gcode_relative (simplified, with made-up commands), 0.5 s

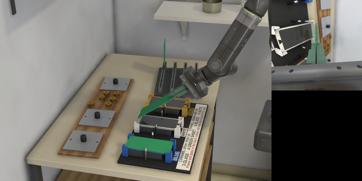R 472 144 160, 79 13 -60, 59 9 80, 1. Base. Camera 17 1526 948, 35 -81 -47, -92 -39 -2

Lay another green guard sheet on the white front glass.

G91 G1 X-3.3 Y5.5 Z-1.6 A-0.1 B-0.7 C-1.8 S0.0
